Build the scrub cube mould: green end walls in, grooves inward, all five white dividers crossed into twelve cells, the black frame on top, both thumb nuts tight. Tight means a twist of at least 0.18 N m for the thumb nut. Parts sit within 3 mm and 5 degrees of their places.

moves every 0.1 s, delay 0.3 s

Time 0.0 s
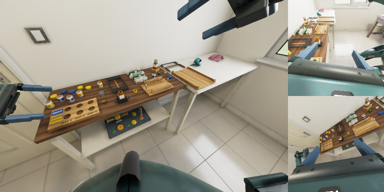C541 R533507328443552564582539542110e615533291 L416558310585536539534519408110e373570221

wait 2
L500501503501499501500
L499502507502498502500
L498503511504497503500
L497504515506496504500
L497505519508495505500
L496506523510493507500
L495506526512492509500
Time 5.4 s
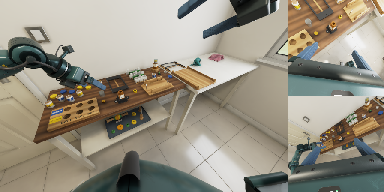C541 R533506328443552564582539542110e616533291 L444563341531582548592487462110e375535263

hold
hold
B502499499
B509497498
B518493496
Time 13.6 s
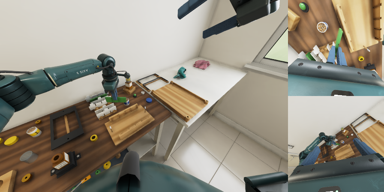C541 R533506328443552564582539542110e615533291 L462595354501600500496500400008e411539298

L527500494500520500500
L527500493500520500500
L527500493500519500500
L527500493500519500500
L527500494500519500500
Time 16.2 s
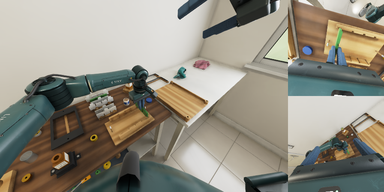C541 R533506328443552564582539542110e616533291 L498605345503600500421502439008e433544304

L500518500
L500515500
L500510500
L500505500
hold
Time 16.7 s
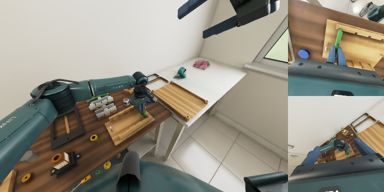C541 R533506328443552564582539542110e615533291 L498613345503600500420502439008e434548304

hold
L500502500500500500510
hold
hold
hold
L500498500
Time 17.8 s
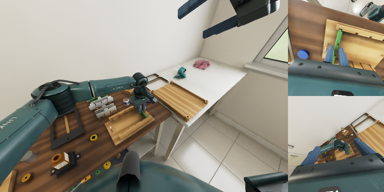C541 R533506328443552564582539542110e615533291 L498611345503600500421503439018e434549304

L471492512499483494500
L469499513499482493500
L469500513499482493500
L469500513499482493500
L469500513498482494500
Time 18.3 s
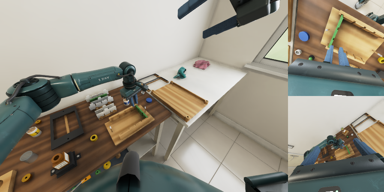C541 R533506328443552564582539542110e615533291 L487601350511599500436507423018e424544302

L469500514499482494500
L469499514499483493500
L469499514499483493500
L469500514499482494500
L469500514499482494500
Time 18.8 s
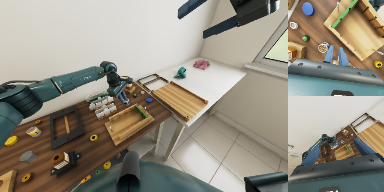C541 R533506328443552564582539542110e615533291 L470601357523597504466511407018e411546298

L468500514499482493500
L468499514499482493500
L469499514499482494500
L469499514499483494500
L468499515499482494500
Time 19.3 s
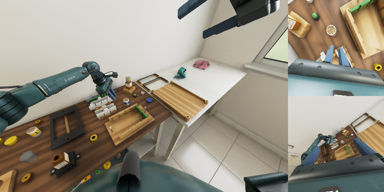C541 R533506328443552564582539542110e616533291 L454601365533594510499511401018e402548292

L468500515499482493500
L468499515499482493500
L468499515499482494500
L469499514499482494500
L469501514499483494500
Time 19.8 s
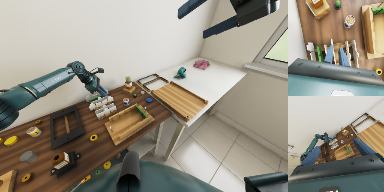C541 R533506328443552564582539542110e615533291 L437600372539590520531507405018e397550289

L470504513500484494500
L480510510500489496500
L490515505
L498512502500499500500
L500506500
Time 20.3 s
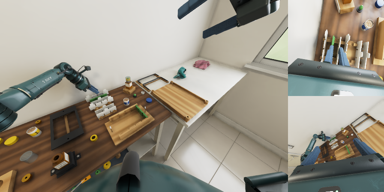C541 R533506328443552564582539542110e616533291 L421601379541586530559500419018e396551288

hold
hold
hold
hold
L500500500
hold
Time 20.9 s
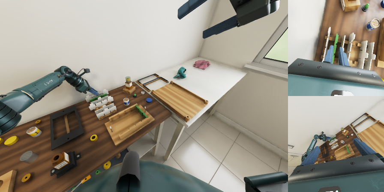C541 R533506328443552564582539542110e615533291 L420605380541586531560500420018e397553288

hold
L500507501
L500514501
L500519501
L499519500
L499517500
L500514500500499500482
L501509500
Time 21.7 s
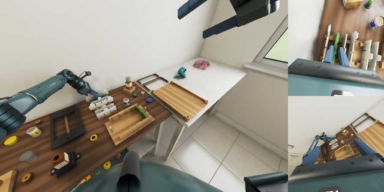C541 R533506328443552564582539542110e616533291 L420611380541586531560500420018e399555289

L500504500500500500500
hold
hold
hold
hold
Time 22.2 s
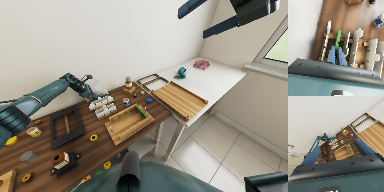C541 R533506328443552564582539542110e615533291 L420616381541586531561500421008e400558289

hold
L500489500
L500475500
L501459499500499500500
L503453496500497500500
L509462489500491500500
L516477481499485500500
L519491477499481500500e474490475
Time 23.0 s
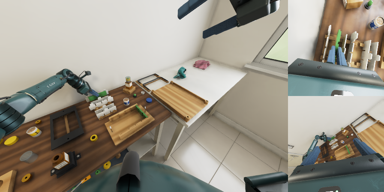C541 R533506328443552564582539542110e616533291 L420607380541586531561500421008e397554288

L520496476500480500500
L521500475500480499500
L521500475500481499500
L520500475499481499500
L520500475499480500500
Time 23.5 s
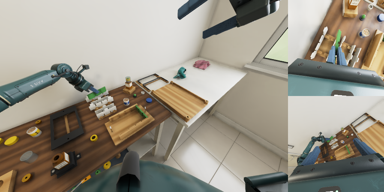C541 R533507328443552564582539542110e616533291 L427596371531586540579500439008e385547278

L520500475500480500500
L520499475500480500500
L519500475500480500500
L520500475500480500500
L520500474499480499500
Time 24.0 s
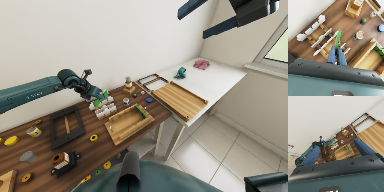C541 R533507328443552564582539542110e616533291 L438596358516586548595499470008e381546273

L520499474499480499500
L520500474500480500500
L520500474500480500500e516501518
L519500473500480500500e518501519
L519499473500480500500e521504520
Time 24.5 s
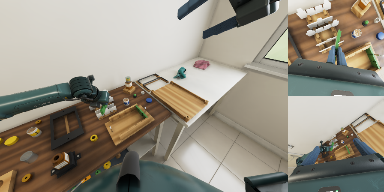C541 R533507328443552564582539542110e616533291 L448595344499587550600498505008e384547277

L520500473499480500500e524506521
L520500473499481500500e527504521
L519503474500481500500e528496521
L518507476500483500500e526492519
L512512484500488500500e518491513
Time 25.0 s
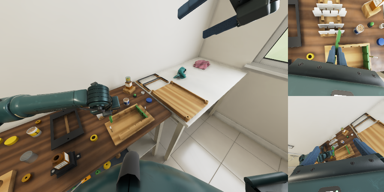C541 R533506328443552564582539542110e616533291 L458595330482587546592498539008e395549287

L505516493e511491507
L501513498500498499500e504490503
L500507500e500492501
hold
hold
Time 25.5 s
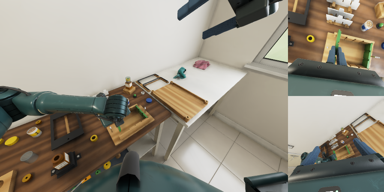C541 R533507328443552564582539542110e616533291 L465600320471587540580499560008e406546295

hold
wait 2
L499503500500500501500
L498507501
L498508501500500501500
L499506501
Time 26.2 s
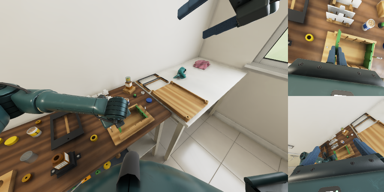C541 R533507328443552564582539542110e616533291 L465602320472587540580498561008e406544295

L500505500
L501507500
L500511500
L500514500
L500517500
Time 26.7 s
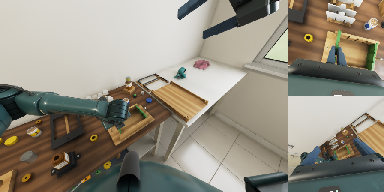C541 R533507328443552564582539542110e616533291 L465605321470587540580499561008e407545295

L500517500
L500514500
L500510500
L500505500
hold
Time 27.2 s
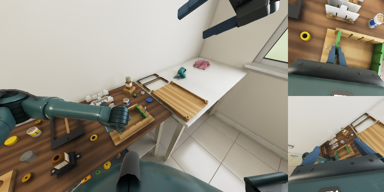C541 R533507328443552564582539542110e616533291 L465613321470587540579499561008e407549295

hold
L500502500500500500510
hold
L500502500
hold
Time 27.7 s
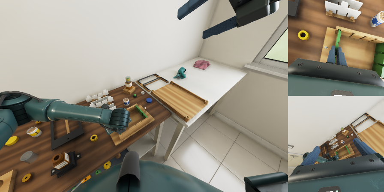C541 R533507328443552564582539542110e616533291 L465615321471587540580499561008e408551295

L500498499
L500487500
L499475501500501500500
L496467507500506500500
L491467513499511500500
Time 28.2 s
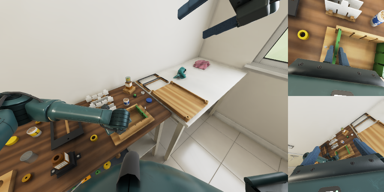C541 R533507328443552564582539542110e616533291 L465615320471587540580499561018e408551295

L487477518499515500500e476478487
L485489521500518500500
L484497522500520500500
L484500522500520500500
L484500522500520500500
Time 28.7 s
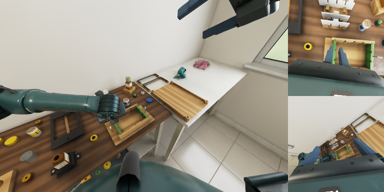C541 R533507328443552564582539542110e616533291 L461601326478587544589499546018e401542292

L484500522500520500500
L484500521500520500500
L484500521500520500500
L485500521501520500500
L485499521501520500500e489495486
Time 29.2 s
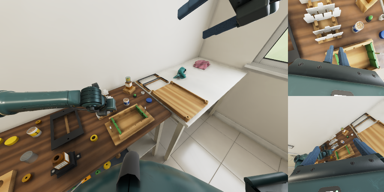C541 R533507328443552564582539542110e616533291 L453600338495587549599499512018e388539282

L484500520500520500500
L484499520500520500500
L484500520500520500500
L485499520500521500500
L485500520500521500500
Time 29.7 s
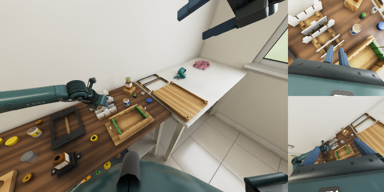C541 R533507328443552564582539542110e616533291 L444601349513586549597499476018e382538275

L485500519500520500500
L485500519500520500500
L485500519500521500500
L484502519500521500500
L485503518501520500500
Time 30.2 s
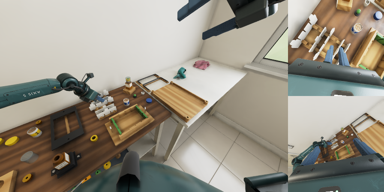C541 R533507328443552564582539542110e616533290 L436600359529586542583499444018e381539273

L490510512501514500500
L495515506500507500500
L498512503500503500500
L499506501
hold
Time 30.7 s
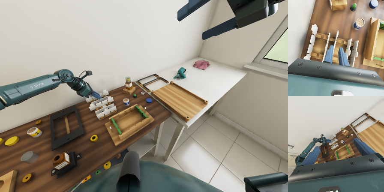C541 R533507328443552564582539542110e616533290 L429603368541586531562499422018e386544279

hold
hold
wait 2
L500507500
L500515500500500501500
L500520499
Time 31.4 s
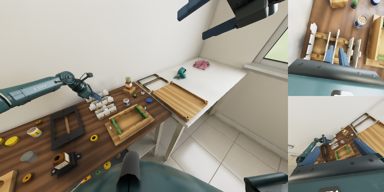C541 R533507328443552564582539542110e616533290 L429606368541586531561499421018e387546280

L500518500
L500517500
L500515500500500500482
L500510500
hold
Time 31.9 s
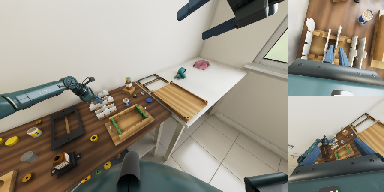C541 R533507328443552564582539542110e616533290 L429613368541586531561500421018e387549280

hold
hold
hold
hold
L500488500
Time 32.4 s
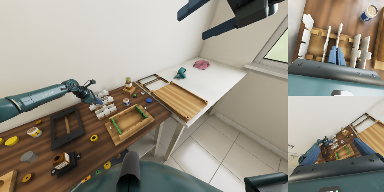C541 R533507328443552564582539542110e616533290 L429617368541586531561500421003e388551281

L500474500
L502459499
L506454495
L519463486
L533478477e492483493
L542492471
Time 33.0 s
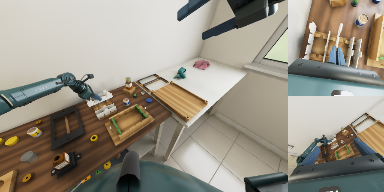C541 R533507328443552564582539542110e616533290 L430605368540586531561500421003e387547280

L545497469
L546500468
L546500468
L546500469
L545500469
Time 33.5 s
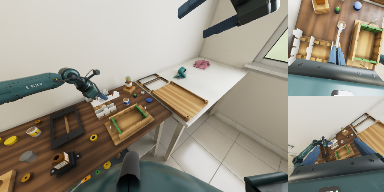C541 R533506328443552564582539542110e615532291 L448595354540586531561500421003e383538276

L545500469500500500500
L545501469e514494515
L542503471e517496517
L535507476e515499515
L521514485
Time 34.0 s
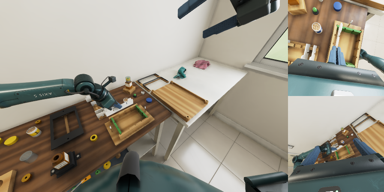C541 R533506328443552564582539542110e615532291 L472595338540586531561500420003e387536280

L509517493
L502512498
L501506500
hold
hold
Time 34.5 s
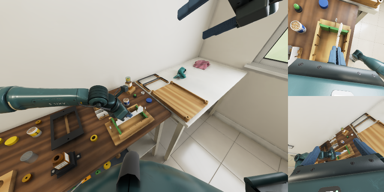C541 R533507328443552564582539542110e616533291 L484602329541586530560499420003e393538286

L499500500
hold
hold
hold
L500503500
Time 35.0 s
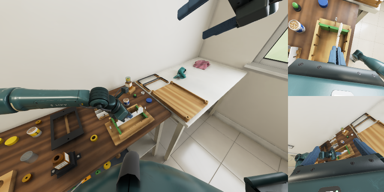C541 R533507328443552564582539542110e616533291 L484603329541586530561499420003e393539287

L499506499499501499500
L499508499
L499509500
L500511500
L501514500
L500517500
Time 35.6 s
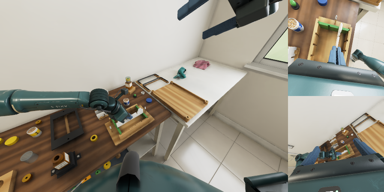C541 R533507328443552564582539542110e616533291 L484605329542586529560498420003e393540286

L500519500
L500516500
L500512499
L500506500
hold
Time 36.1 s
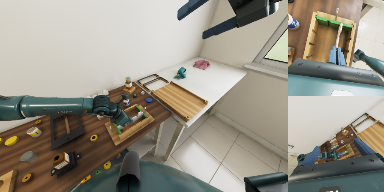C541 R533507328443552564582539542110e616533291 L484613329542586529560498420003e394544287

hold
hold
L499503500500500500516
hold
hold
hold
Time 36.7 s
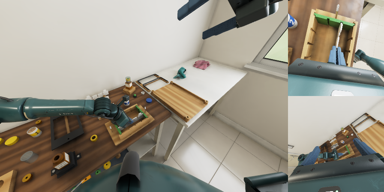C541 R533507328443552564582539542110e616533291 L484615329542586529560498420003e394546287

hold
hold
L500493500
L501481500e498487500
L495470504e494479497
L486464512501500501500
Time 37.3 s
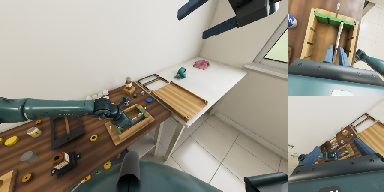C541 R533507328443552564582539542110e616533291 L484615329542586529560498420019e394546287

L474470521502500501500
L464484530502500502500
L457496535502499502500
L456499537503499502500
L455499536503500502500
